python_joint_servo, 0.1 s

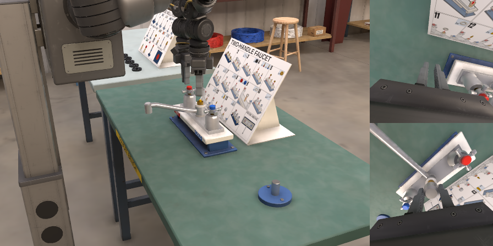R joints 100 -13 -117 93 -61 9 -137, 432 62 1028, 0 0 -100, 46 89 0, 35. L joints 95 40 -121 109 -63 -6 -23, 470 302 982, 0 0 -100, 1 -100 0, 15. Torso joints 884. Base. Camera -68 -1150 1505, 31 85 -42, 94 -35 -2
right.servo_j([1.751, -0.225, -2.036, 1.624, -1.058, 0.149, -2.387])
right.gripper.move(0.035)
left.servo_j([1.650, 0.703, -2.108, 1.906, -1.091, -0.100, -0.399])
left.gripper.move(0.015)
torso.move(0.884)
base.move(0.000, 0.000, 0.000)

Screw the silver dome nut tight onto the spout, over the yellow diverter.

right.servo_j([1.748, -0.220, -2.036, 1.627, -1.054, 0.147, -2.392])
right.gripper.move(0.025)
left.servo_j([1.650, 0.704, -2.109, 1.907, -1.091, -0.101, -0.399])
